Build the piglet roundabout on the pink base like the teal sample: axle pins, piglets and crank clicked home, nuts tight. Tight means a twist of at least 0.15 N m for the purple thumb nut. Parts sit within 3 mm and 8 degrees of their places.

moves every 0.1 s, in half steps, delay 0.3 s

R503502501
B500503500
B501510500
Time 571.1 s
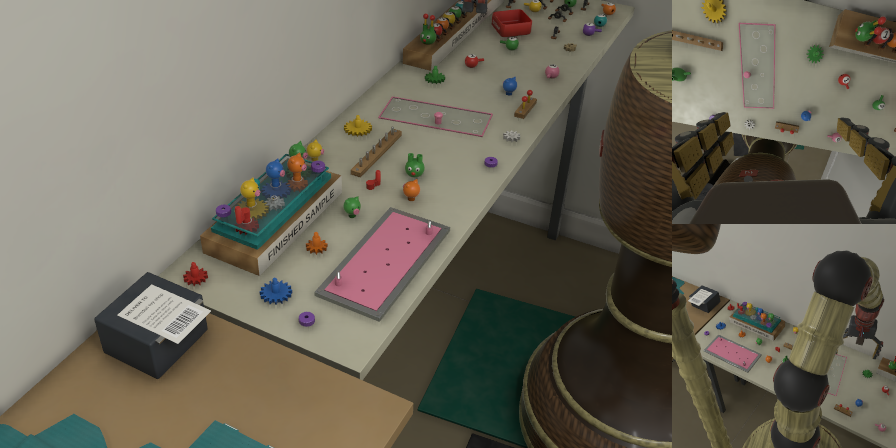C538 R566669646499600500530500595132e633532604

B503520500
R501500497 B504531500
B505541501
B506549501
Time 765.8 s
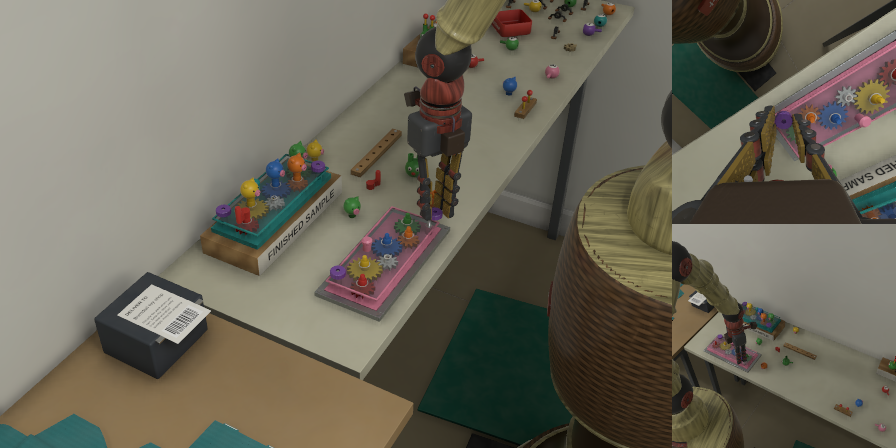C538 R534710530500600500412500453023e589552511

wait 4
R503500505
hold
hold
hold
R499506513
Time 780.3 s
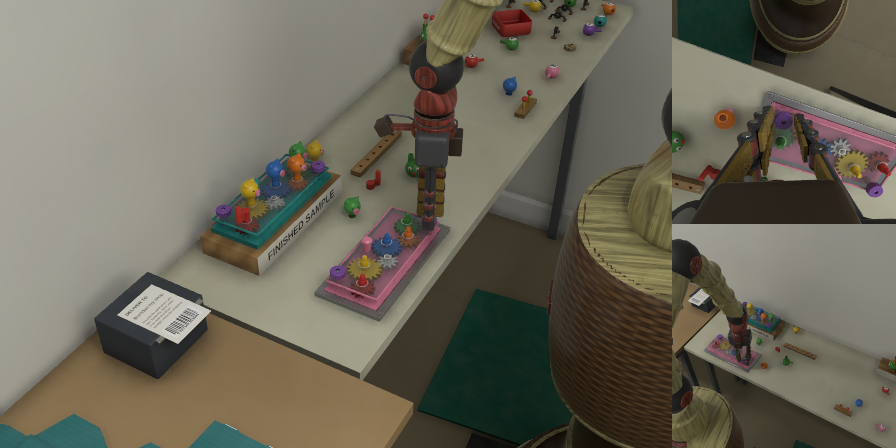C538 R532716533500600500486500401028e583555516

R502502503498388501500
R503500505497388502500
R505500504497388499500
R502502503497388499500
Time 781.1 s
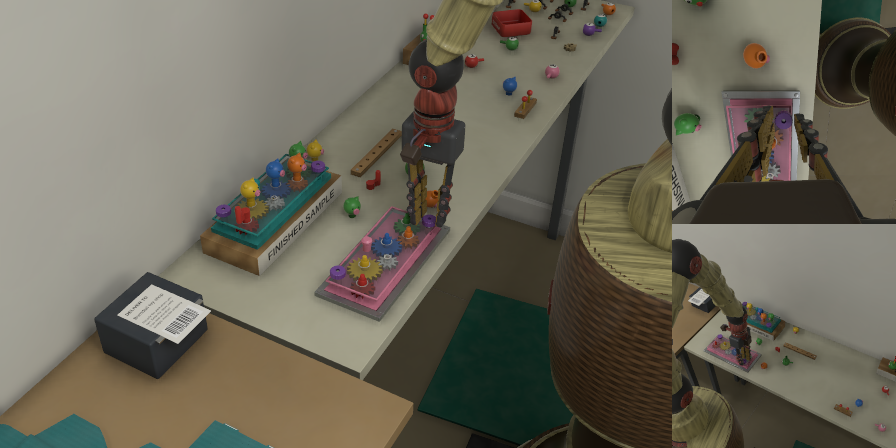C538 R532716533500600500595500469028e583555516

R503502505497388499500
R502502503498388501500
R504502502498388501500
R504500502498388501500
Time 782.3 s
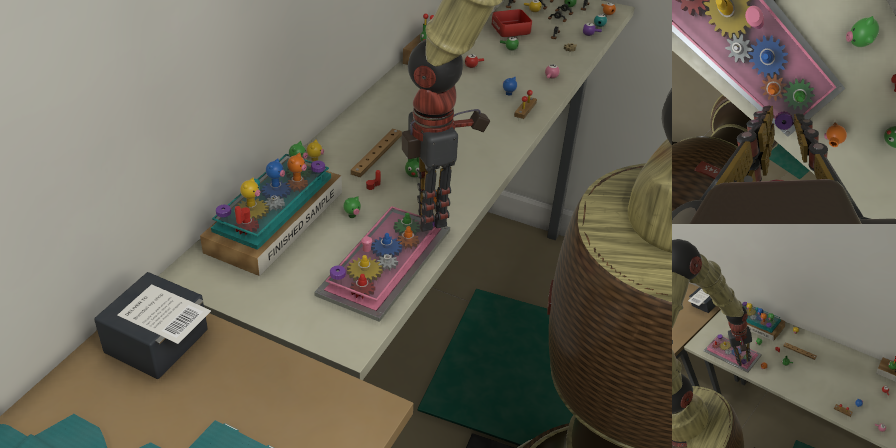C538 R532716533501600500453500588028e583555515

R502502503497388499500
R502502503498388501500
R504502502498388501500
R504500502498388501500
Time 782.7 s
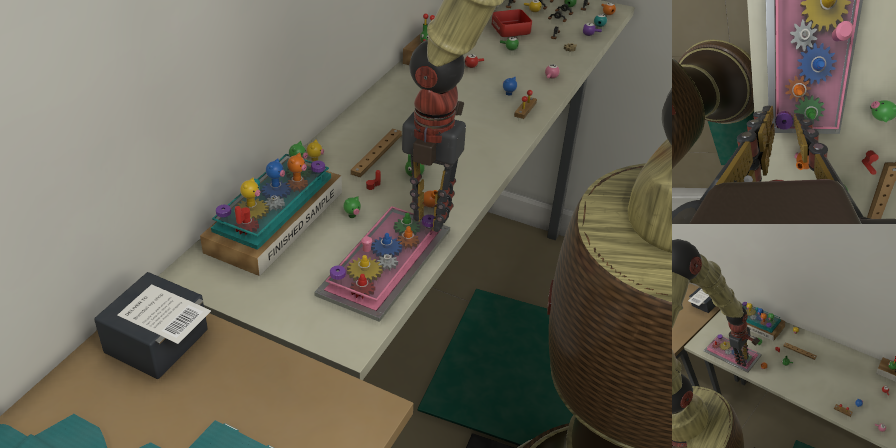C538 R532716533500600500404500529028e582555516

R502500503498396501488
R502502503498432501500
hold
R502504503499504498500
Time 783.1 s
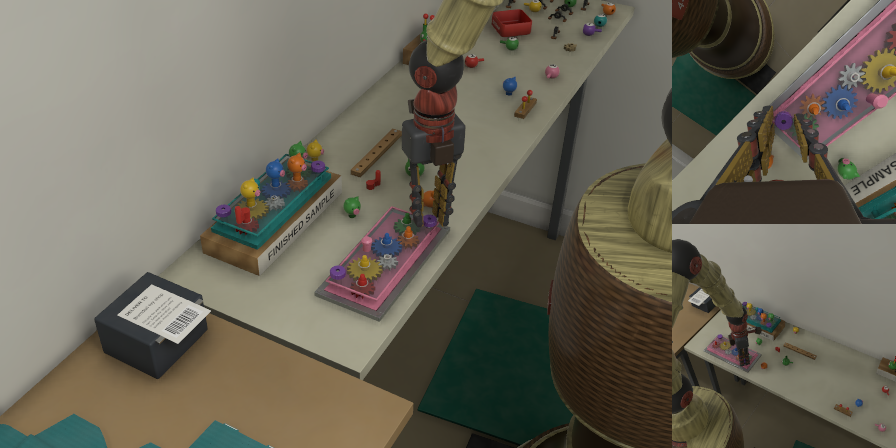C538 R532716533500600500412500453028e583555515

R502504503500522500500
R502504503500554500500
R502504503500588500500
R502504503500608500500
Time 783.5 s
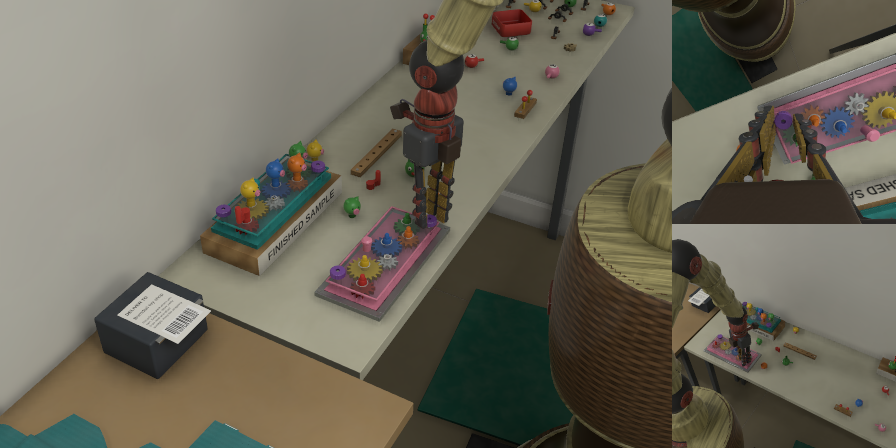C538 R532716533500600500421500439024e583555516

R504504502500612500490
R504504502500612500500
R504504502500612500500
R504504502500612500500
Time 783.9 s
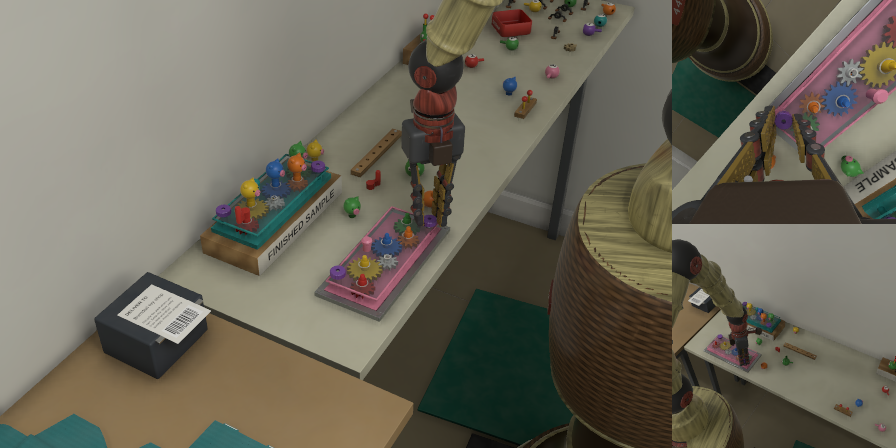C538 R532716533500600500400500505023e583556516

R504504502500612500500
R504504502500614500500
R501504502500614500500
R501504502500612500500
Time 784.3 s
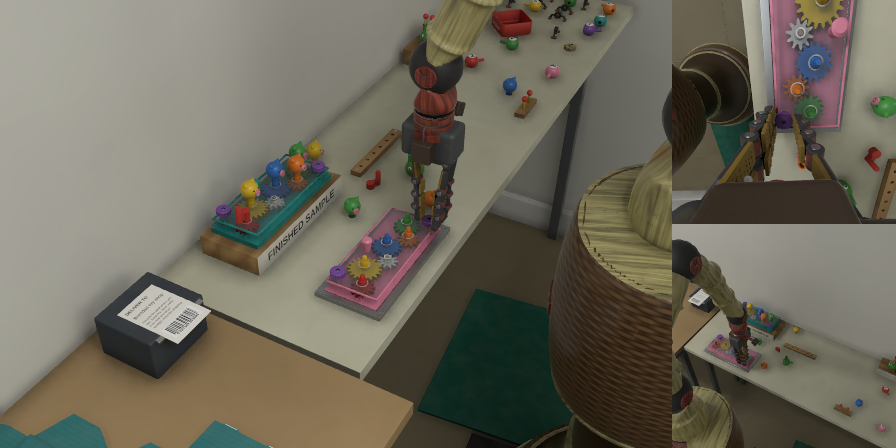C538 R532716533500600500426500567023e583556516

R501504502500612500500
R501504502501612502500
R501502502501612502500
R501502502500612500500
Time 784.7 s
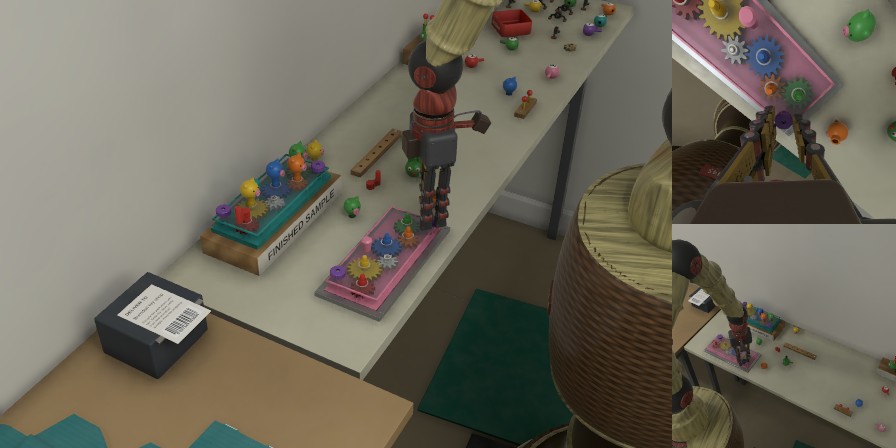C538 R532716533501600500505500600023e582556516

R501502502500614500500
R501502502500614500500
R501502502501612502500
R501502502500612500500
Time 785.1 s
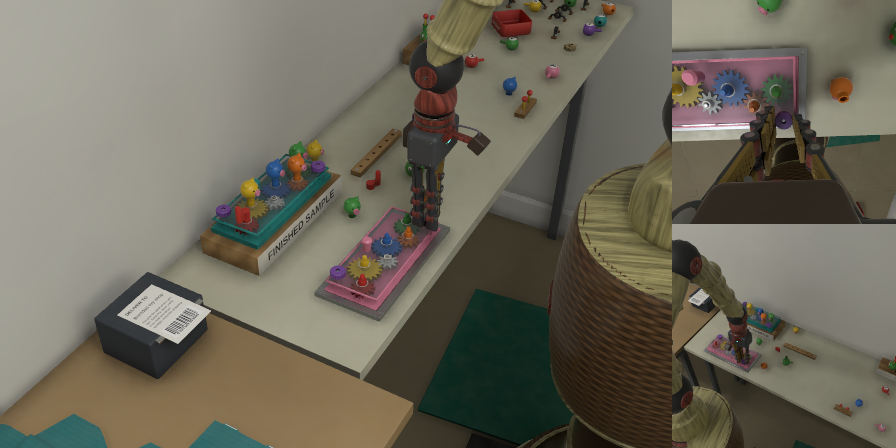C538 R532716533501600500568500574023e582556516

R502502503500612500500
R502502503500612500500
R502502503500612500500
R502502503500612500500
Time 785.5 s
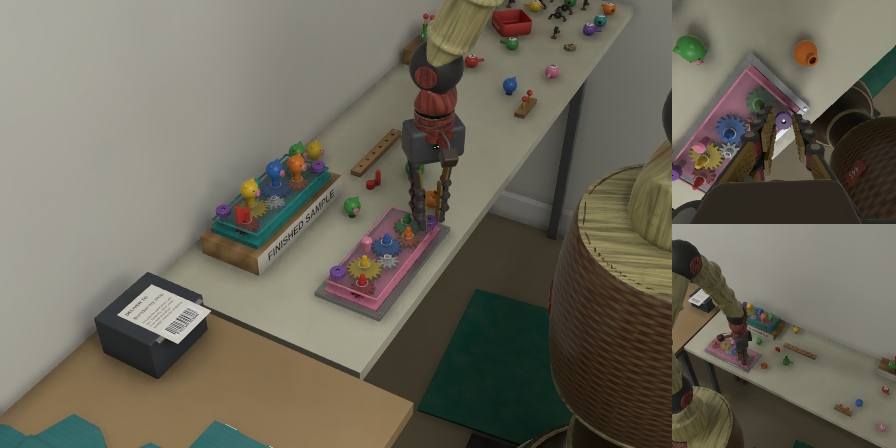C538 R532716533500600500600500504023e582556516

R502502503500612500500
R502502503502612499500
R502502503502610499500
R502502503503610501500
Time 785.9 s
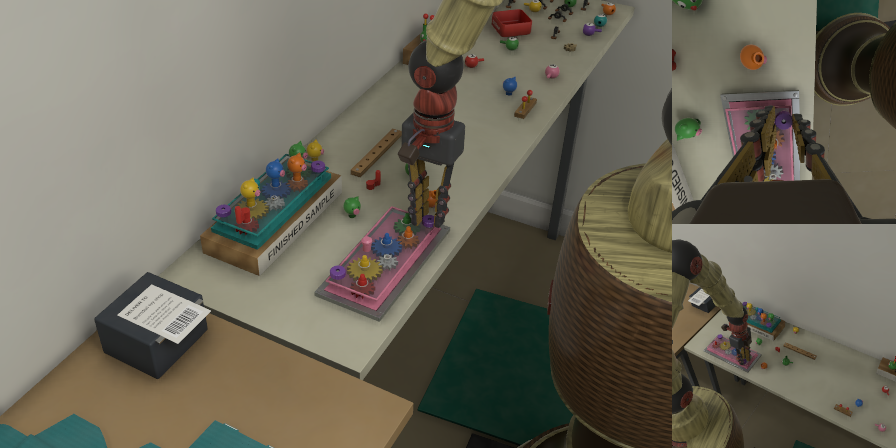C538 R532716533500600500573500431023e582556516

R502502503501604502510
R502502503501568502505
R502502503500528500500
hold
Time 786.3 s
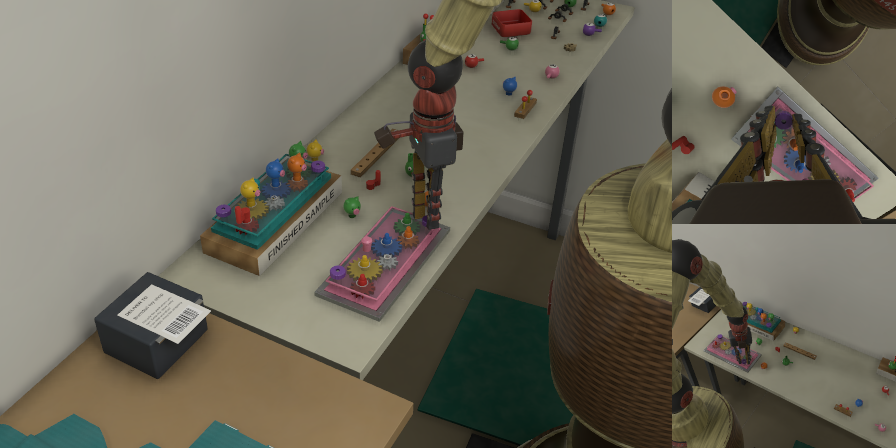C538 R532716533500600500503500400023e582556516

hold
hold
hold
hold
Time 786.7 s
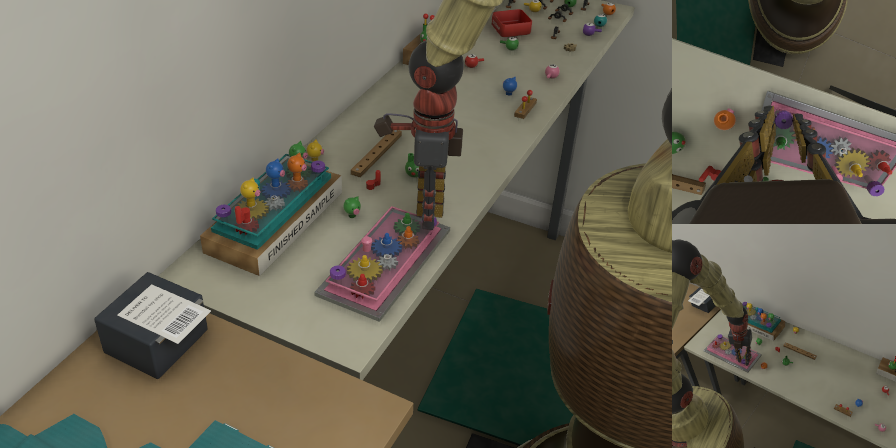C538 R532716533500600500482500402028e582556516

R504500502500494500500
R504500502500482500500
R502500503498448501500
R502500503497412499500
R503502505497392499500
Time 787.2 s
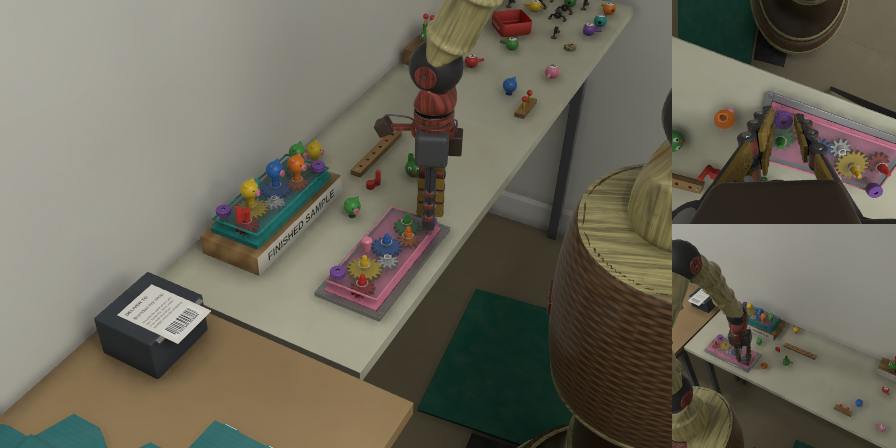C538 R532716533500600501488501401028e583556515

R502502503498388501500
R504502502498388501500
R504500502498388501500
R504502502497390499500
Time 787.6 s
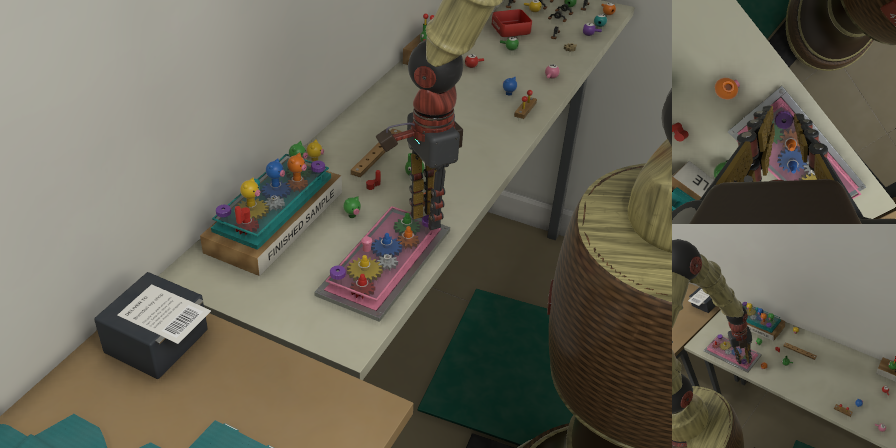C538 R532716533500600500553500415028e583556516

R503502505497390499500
R502502503497388499500
R502502503498388501500
R502502503498388501500
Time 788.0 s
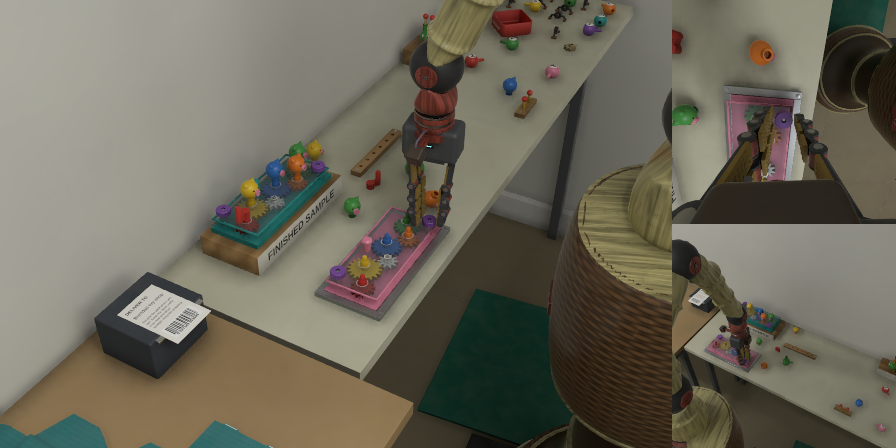C538 R532716533500600500597500478028e583556516

R504502502498388501500
R502502503497388499500
R502502503497388499500
R503502505498388501500
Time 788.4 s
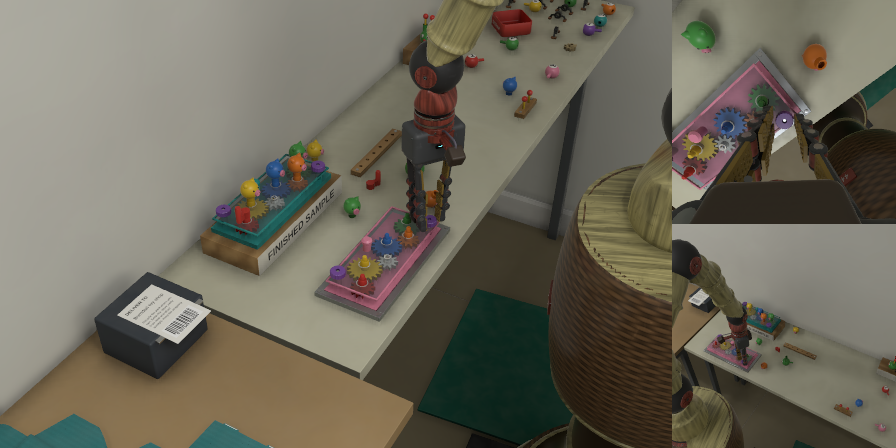C538 R532716533500600500584500554028e583555515

R505502504498388501500
R504500502498388501500
R502500503498388501500
R502502503498390501500
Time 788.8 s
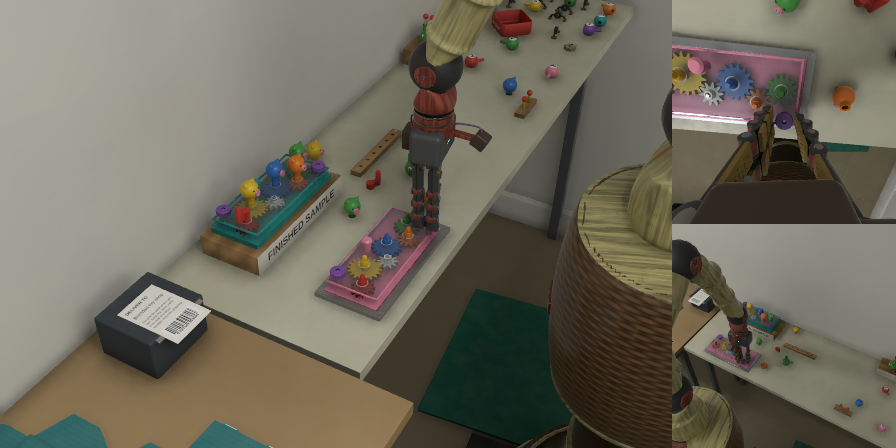C538 R532716533500600500521500598028e583556516

R502502503499390498500
R502502503499388498500
R502502503498388501500
R504502502498388501500
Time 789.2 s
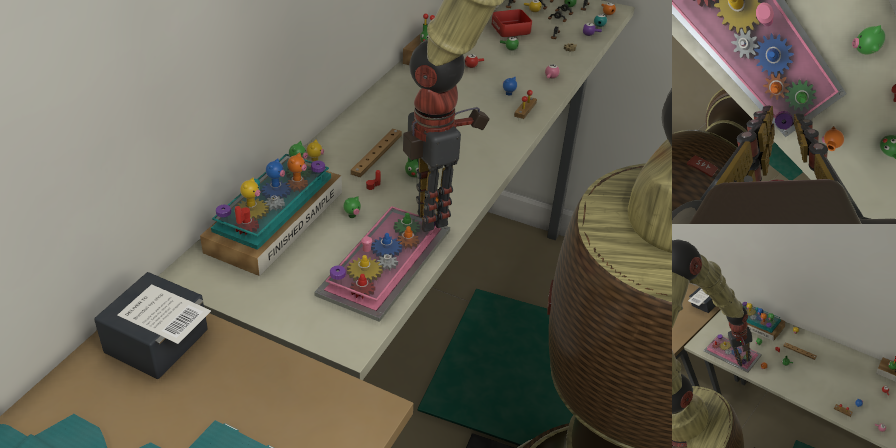C538 R532716533500600500446500584028e583556516

R504502502498388501500
R504502502498388501500
R502502503497388499500
R502502503497388499500
